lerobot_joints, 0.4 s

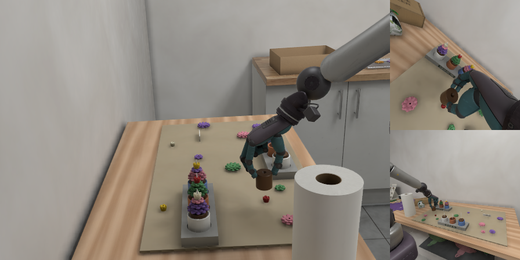R joints -70 42 -56 107 63 19 -27, 540 216 107, 0 0 -100, 100 7 0, 33, tips 15 22 124, 24 71 126, 6 69 125, -10 41 56, -22 41 51. Torso joints 719. Base. Camera 623 1150 575, 8 -93 -36, -100 -6 -5
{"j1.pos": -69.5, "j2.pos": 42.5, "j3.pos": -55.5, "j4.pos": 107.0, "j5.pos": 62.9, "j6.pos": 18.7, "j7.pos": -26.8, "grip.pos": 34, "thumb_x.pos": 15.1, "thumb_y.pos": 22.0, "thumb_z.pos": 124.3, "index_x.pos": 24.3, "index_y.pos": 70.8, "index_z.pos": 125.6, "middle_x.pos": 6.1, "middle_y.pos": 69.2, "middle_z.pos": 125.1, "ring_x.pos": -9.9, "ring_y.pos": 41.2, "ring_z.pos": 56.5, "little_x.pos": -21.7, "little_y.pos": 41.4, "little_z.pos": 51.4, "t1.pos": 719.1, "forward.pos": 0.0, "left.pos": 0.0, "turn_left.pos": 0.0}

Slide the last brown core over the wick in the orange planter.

{"j1.pos": -65.8, "j2.pos": 26.6, "j3.pos": -62.0, "j4.pos": 116.4, "j5.pos": 57.0, "j6.pos": 20.3, "j7.pos": -38.9, "grip.pos": 19, "thumb_x.pos": 16.1, "thumb_y.pos": 31.2, "thumb_z.pos": 122.6, "index_x.pos": 23.4, "index_y.pos": 64.2, "index_z.pos": 124.0, "middle_x.pos": 6.0, "middle_y.pos": 66.2, "middle_z.pos": 124.5, "ring_x.pos": -10.0, "ring_y.pos": 42.3, "ring_z.pos": 55.9, "little_x.pos": -21.0, "little_y.pos": 40.6, "little_z.pos": 51.9, "t1.pos": 719.0, "forward.pos": -0.2, "left.pos": 0.0, "turn_left.pos": 0.0}
